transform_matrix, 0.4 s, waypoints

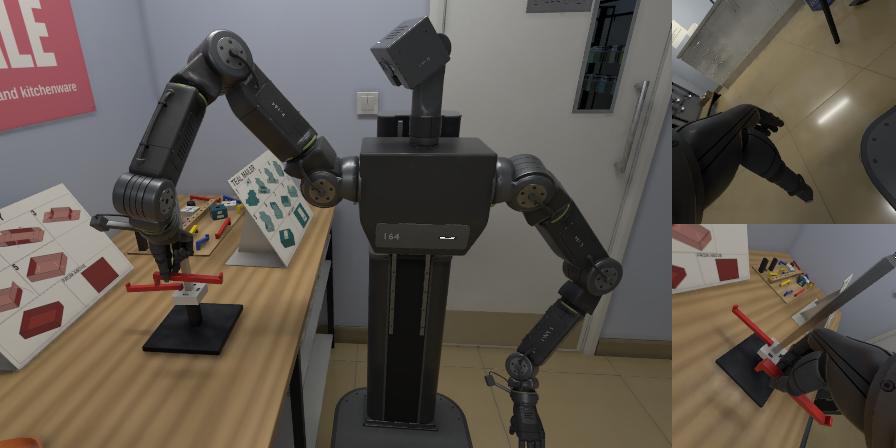R 280 -487 1005, 8 -4 -100, -98 -17 -7, 7, tips 13 28 105, 16 49 106, 4 48 105, -8 34 55, -18 33 50. L 171 269 468, 0 0 -100, -100 0 0, 81, tips 13 10 103, 18 -89 104, 3 -90 105, -11 -90 102, -24 -88 86. Base. Camera 912 -102 1386, -91 -9 -39, -9 100 -2
right matrix: 0.167 -0.983 0.077 0.280 -0.984 -0.171 -0.042 -0.487 0.054 -0.068 -0.996 1.005; gripper: 0.007; thumb: 0.013 0.028 0.105; index: 0.016 0.049 0.106; middle: 0.004 0.048 0.105; ring: -0.008 0.034 0.055; little: -0.018 0.033 0.050
left matrix: 0.000 -1.000 -0.002 0.171 -1.000 0.000 -0.001 0.269 0.001 0.002 -1.000 0.468; gripper: 0.081; thumb: 0.013 0.010 0.103; index: 0.018 -0.089 0.104; middle: 0.003 -0.090 0.105; ring: -0.011 -0.090 0.102; little: -0.024 -0.088 0.086
base: 0.000 0.000 0.000

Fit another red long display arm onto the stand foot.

right matrix: 0.026 -0.996 0.080 0.201 -0.999 -0.023 0.039 -0.448 -0.037 -0.080 -0.996 0.963; gripper: 0.000; thumb: 0.014 0.043 0.100; index: 0.016 0.041 0.103; middle: 0.004 0.042 0.103; ring: -0.008 0.034 0.056
left matrix: 0.000 -1.000 -0.001 0.170 -1.000 0.000 -0.001 0.269 0.001 0.001 -1.000 0.468
base: 0.001 0.000 0.000
